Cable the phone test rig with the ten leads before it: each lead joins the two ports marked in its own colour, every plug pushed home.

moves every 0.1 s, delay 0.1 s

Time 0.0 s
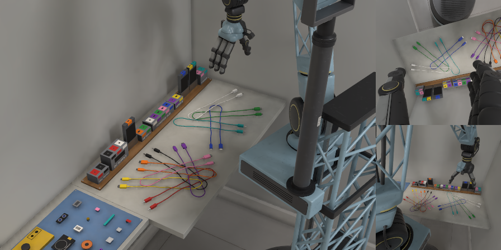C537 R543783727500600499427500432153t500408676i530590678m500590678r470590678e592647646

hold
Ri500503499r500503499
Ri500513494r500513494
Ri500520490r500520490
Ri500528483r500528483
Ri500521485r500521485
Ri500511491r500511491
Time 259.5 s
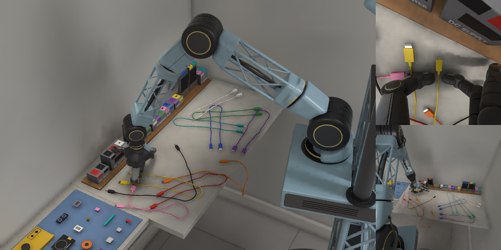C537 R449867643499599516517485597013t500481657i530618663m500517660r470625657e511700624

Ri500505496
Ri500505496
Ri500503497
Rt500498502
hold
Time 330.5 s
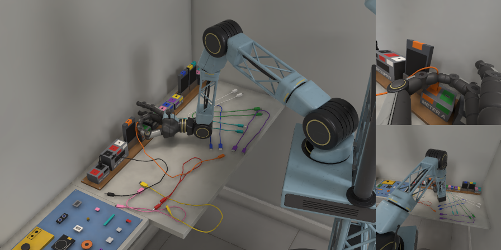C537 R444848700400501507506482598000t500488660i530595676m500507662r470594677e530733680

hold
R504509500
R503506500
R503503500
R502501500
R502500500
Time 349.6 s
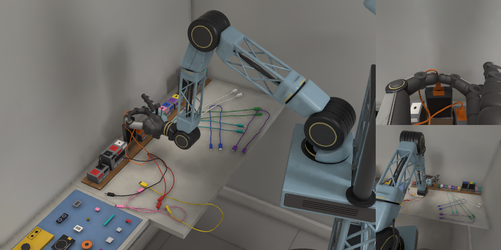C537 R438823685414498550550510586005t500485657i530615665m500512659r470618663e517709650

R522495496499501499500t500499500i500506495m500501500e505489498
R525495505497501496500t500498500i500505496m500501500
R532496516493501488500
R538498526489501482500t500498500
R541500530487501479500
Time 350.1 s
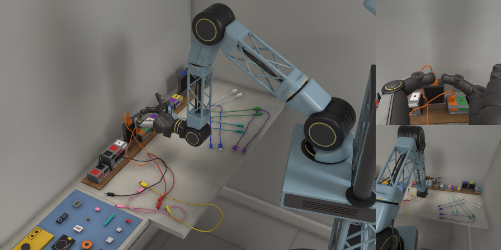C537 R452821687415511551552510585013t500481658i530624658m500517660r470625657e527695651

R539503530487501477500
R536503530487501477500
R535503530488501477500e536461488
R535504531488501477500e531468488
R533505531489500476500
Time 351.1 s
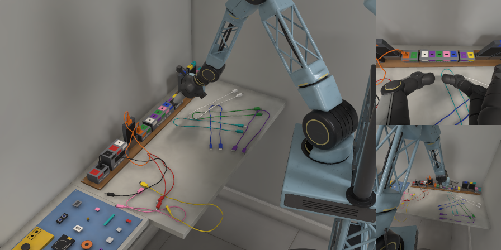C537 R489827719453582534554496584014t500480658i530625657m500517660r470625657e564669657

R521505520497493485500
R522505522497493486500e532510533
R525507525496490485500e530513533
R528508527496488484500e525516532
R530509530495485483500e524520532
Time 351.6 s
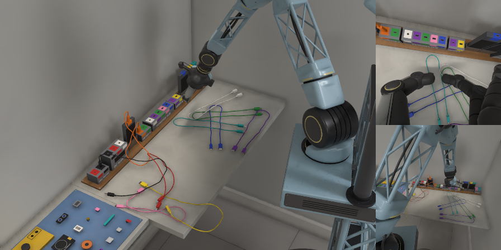C537 R502831731472593523538488592014t500480658i530625657m500517660r470625657e578674672

R536511536496481482500e525526536
R542514541496477483500e527530538
R545515544496474485500
R545516543497472489500
R545517542500470493500
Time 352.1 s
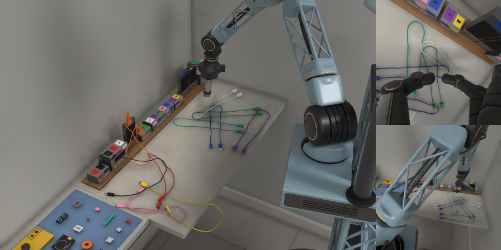C537 R522837750494599510496490599014t500480658i530625657m500517660r470625657e593689691

R545518541501470495500e538528525
R545520541502470496500e540530524
R543523540502471497500
R540525537502474498500
R532526530501480498500
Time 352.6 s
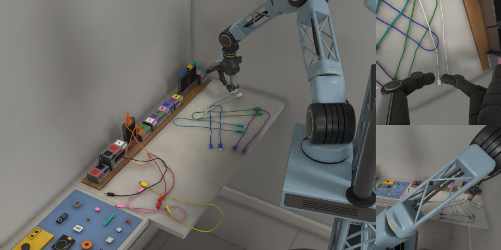C537 R545848772496600509445490583014t500480658i530625657m500517660r470625657e612705703

R521523519501489499500
R509517509501496500500
R503507503
hold
R500500500
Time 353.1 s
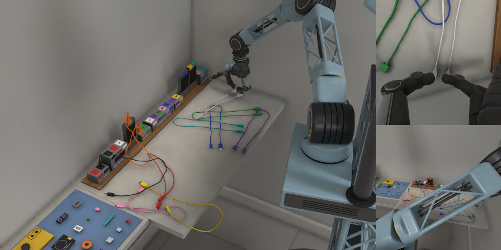C537 R553857779496599509433490574014t500480658i530625657m500517660r470625657e616712707

hold
hold
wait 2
R499505498500502500500m500501500
R498510497500505500500e496505502
R497513497500506500500
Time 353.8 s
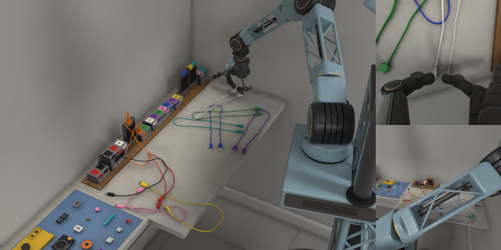C537 R553858779496599509435490575014t500480657i530625657m500517660r470625657e615713707

R497513498500505500500
R498513498500503500500
R499512498500502500500
R500509500
R500506500
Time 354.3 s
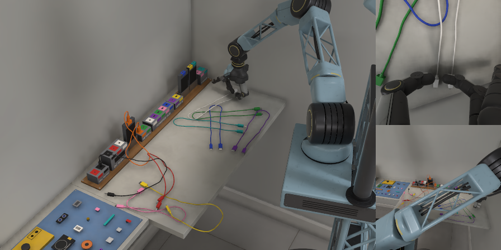C537 R552865778497600509440491580015t500480657i530625657m500518660r470625657e612717708

R500505500
R500505499
R500504500
R500503499
R500502500
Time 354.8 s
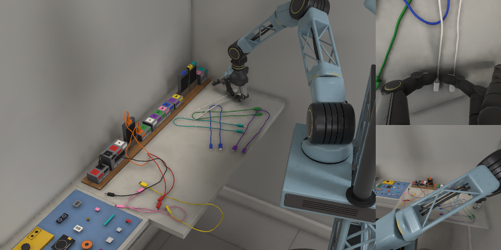C537 R552868778497599510440490580015t500480657i530625657m500518660r470625657e612718709

hold
Rt500499501
hold
hold
R500502499
R500503499
hold
R500503500t500498502
hold
hold
Rt500497503
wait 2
R500501500t500497503
R500499499t500499502m500498500
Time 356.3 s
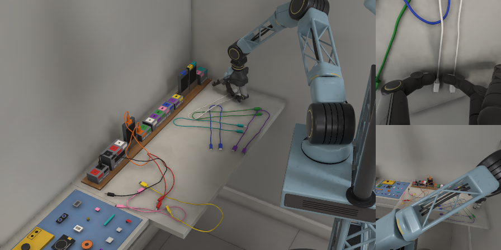C537 R552868778497600509440491580014t500480657i530625657m500518660r470625657e611718709

Rt500504501m500495500
Rt500505500
Rt500505500m500495500
Rt500504500m500495500
Rt500504500m500495500
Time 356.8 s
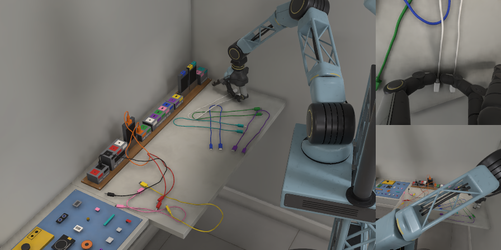C537 R552868778497599509440490580005t500485658i530625657m500512660r470625657e611718709

Rt500504500m500495500
Rt500504500
Rt500500499m500499499
Rt500503498i500498502m500494497r500498501
Ri500497503r500497502
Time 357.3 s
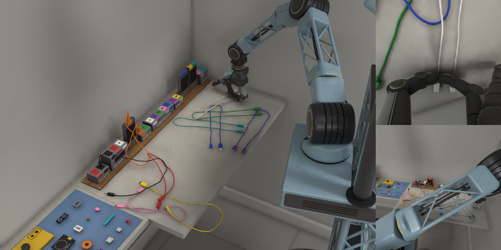C537 R552868778497599510440490580000t500488658i530625657m500508660r470625657e611718709

Rr500496503
Ri500497502r500495504
R500498500i500497502
R500495500r500496504
R500492500i500495504r500497503
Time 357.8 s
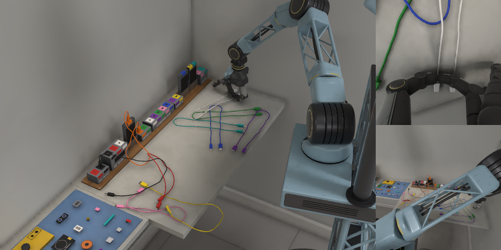C537 R552867778497599510440490580000t500488658i530620661m500508660r470618662e611717709

R500490500r500497502
R500486500r500500499e504492497
R500482500r500500499e505490496
R500480500r500499500e505489495
R500480500e504489495
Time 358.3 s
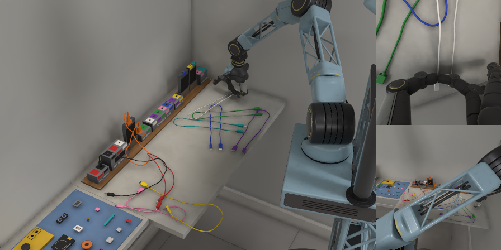C537 R552860778497599510440490580000t500488658i530615665m500508660r470616664e613713707

R500481500r500499501e503489495
R500483500e504491496
R500490499
hold
hold
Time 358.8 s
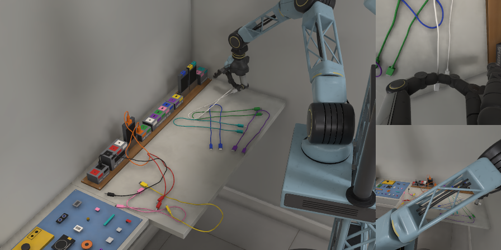C537 R552852778497599510440490580000t500488658i530615665m500508660r470615665e615709705

hold
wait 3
R496491494
R491482485500502502500
R480474470500505508500
R472474458500508514500
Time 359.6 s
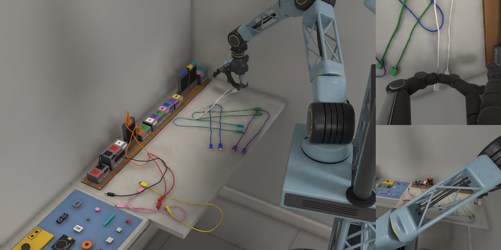C537 R549848774495599510442489581000t500488658i530615665m500508660r470614665e615702701

R467475452499511518500e518469480
R464479450498514519500r500501500e517473481
R461482450498515520500i500501499e509476482
R458484449498516520500r500501499e498476482
R457485449498517519500r500501499
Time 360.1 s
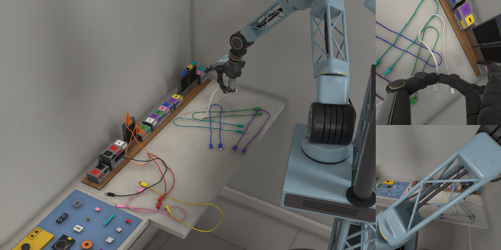C537 R531836749467593514468475591000t500488658i530615665m500508660r470616664e618686690

R456487450498518519500i500502499
R456489453498518518500
R457490455499518517500r500501499e457481478
R459491459500517515500i500502498e455485479
R462493462501516514500i500503498e455490481
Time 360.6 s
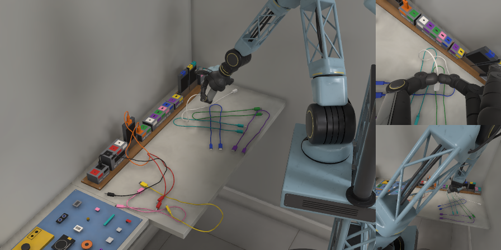C537 R508829725446580527508473596000t500488658i530618663m500508660r470617663e598674678

R461493463501515515500i500502498e454496484
R459494462502515515500i500499501e453502487
R456494461504515515500i500498501
R454496461505516516500
R451496460506516518500
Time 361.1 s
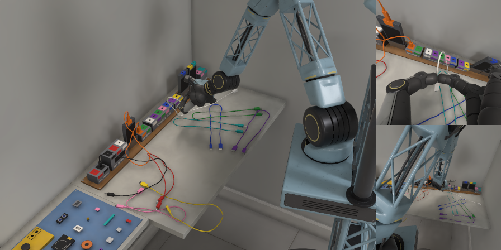C537 R487826706437563546541476588000t500488658i530618663m500508660r470617663e573676671

R450498460507515519500
R448499461509513519500
R447500462510512520500
R446502463510511521500
R445504465511509521500
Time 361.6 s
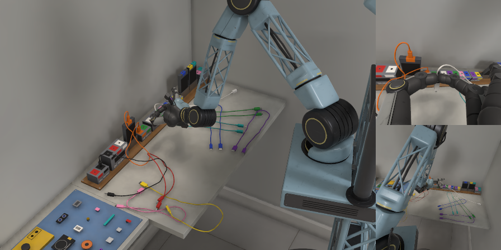C537 R461824686435533569568484572000t500488658i530618662m500508660r470617663e540698669

R445506468511507520500
R445508472511505518500
R446512477510504516500
R454514484507502512500
R468514492e477530482
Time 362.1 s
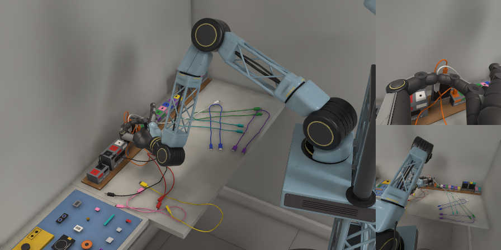C537 R433828671439500579579495561000t500488658i530618662m500508660r470617663e514727658

R483509499
R493504501500499501500
hold
Ri500499501
Rr500499501
